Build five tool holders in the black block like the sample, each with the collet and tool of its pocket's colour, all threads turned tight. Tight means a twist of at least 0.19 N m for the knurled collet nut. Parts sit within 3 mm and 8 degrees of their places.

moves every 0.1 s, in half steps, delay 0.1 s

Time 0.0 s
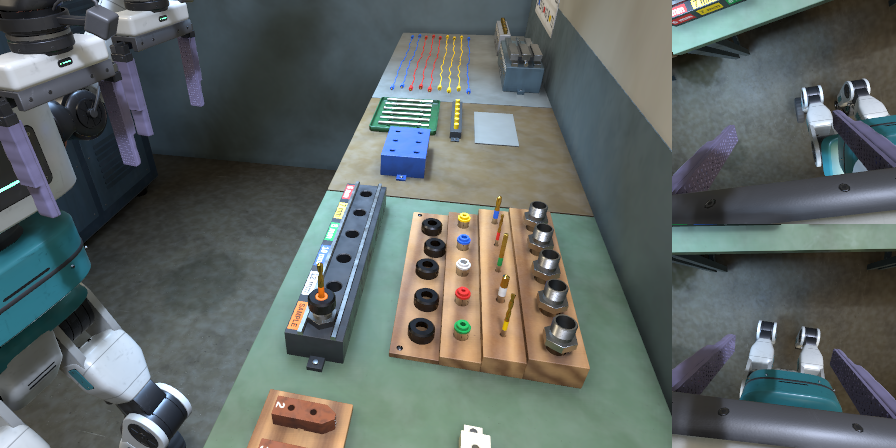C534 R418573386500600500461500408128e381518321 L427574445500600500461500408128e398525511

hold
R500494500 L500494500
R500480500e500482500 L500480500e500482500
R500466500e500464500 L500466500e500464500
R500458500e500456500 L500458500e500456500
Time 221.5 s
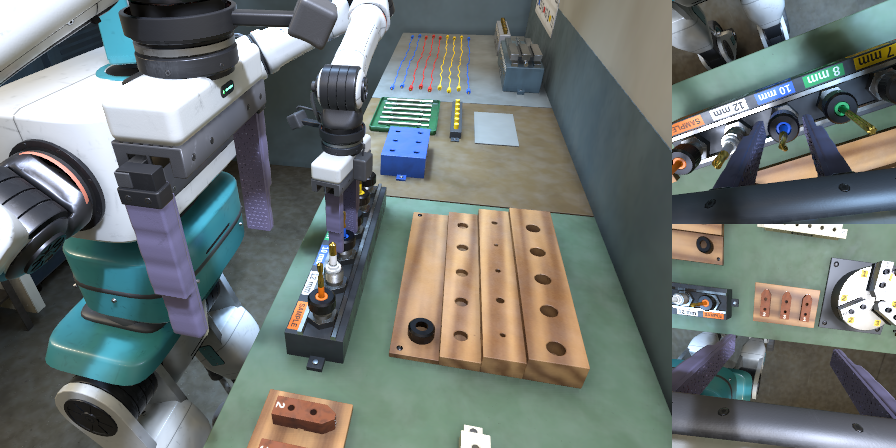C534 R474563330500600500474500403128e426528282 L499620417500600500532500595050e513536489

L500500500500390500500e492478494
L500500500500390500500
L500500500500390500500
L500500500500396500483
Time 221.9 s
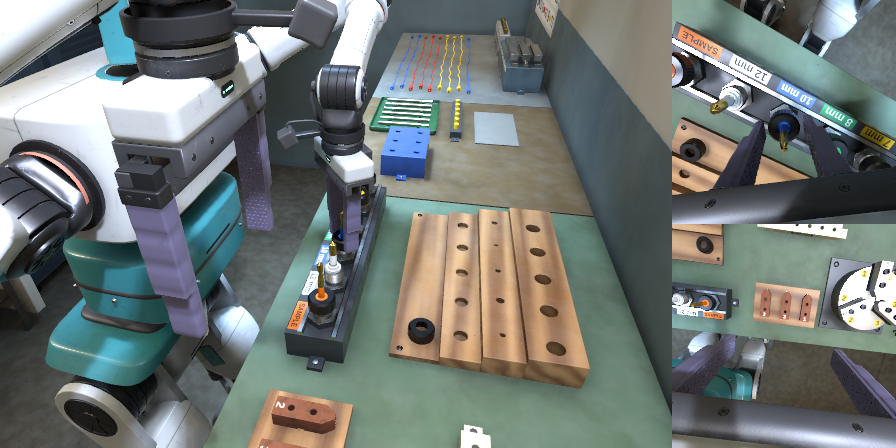C534 R474563330500600500474500403128e426528282 L500620417500600500443500582050e511531488

L500500500500434500500
L500500500500474500500
hold
hold
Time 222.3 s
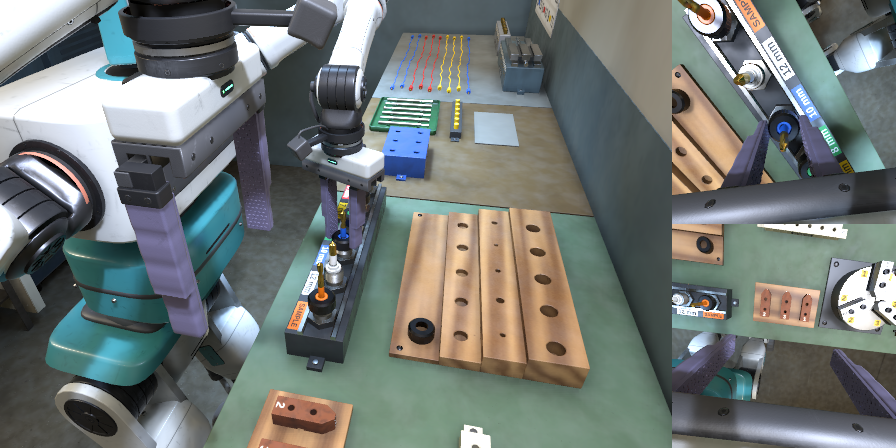C534 R474563330500600500474500403128e426528282 L500620417500600500421500561040e511530488

L500500500500500500500
hold
L500500500500500500490
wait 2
L500500500500546500500e501502498
L500500500500592500500
L500500500500610500500
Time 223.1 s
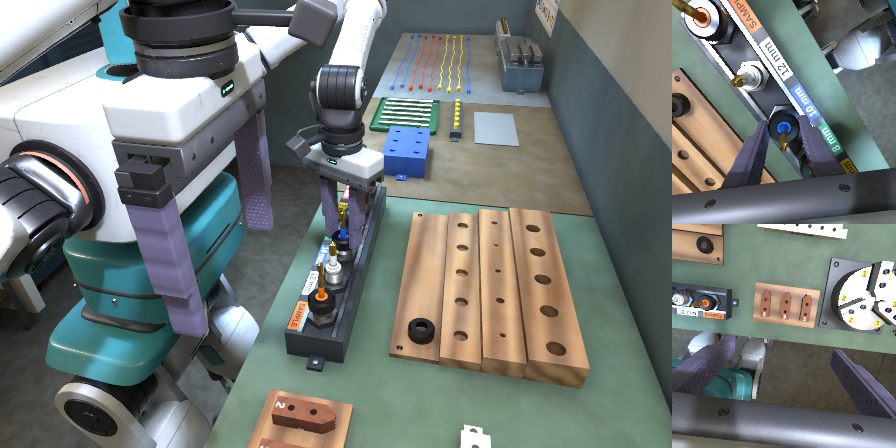C534 R474563330500600500474500403128e426528282 L500620417500600500429500571040e511530487

L500500500500612500500
L500500500500612500500
L500500500500610500500e506516502
L500500500500610500500
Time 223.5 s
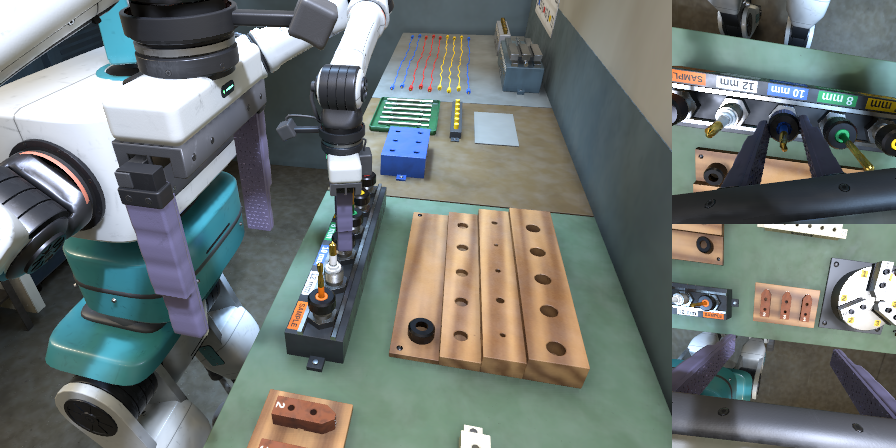C534 R474563330500600500474500403128e426528282 L500620417500600500515500599040e513536489

L500500500500612500500
L500500500500612500500
L500500500500610500500e503512499
L500500500500610500500
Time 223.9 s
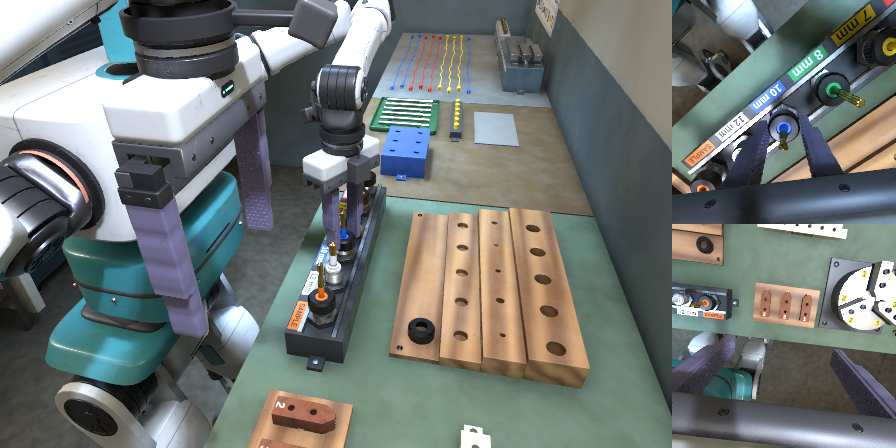C534 R474563330500600500474500403128e426528282 L500620417500600500583500555040e514540489

L500500500500612500500
L500500500501612498500
L500500500500612500500e503510499
L502500501500612500500
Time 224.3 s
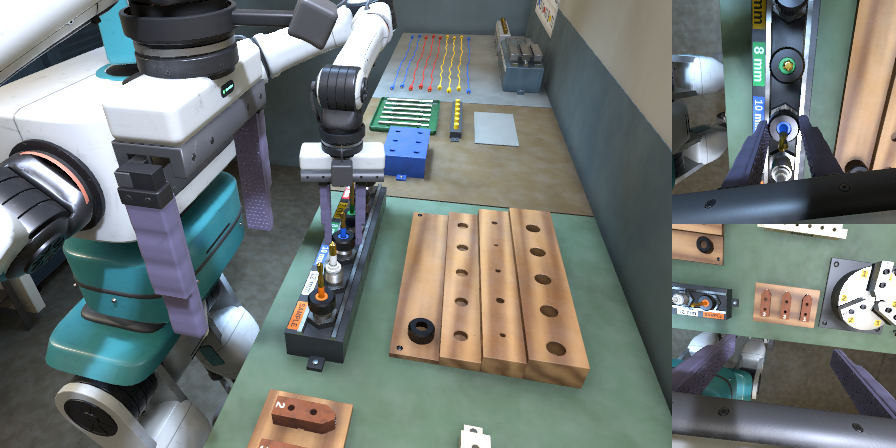C534 R474563330500600500474500403128e426528282 L499620416500600500599500486040e515543489

L502500501500610500500
L502500501500610500500
L502500501500612500500e503512499
L502500501498612499500
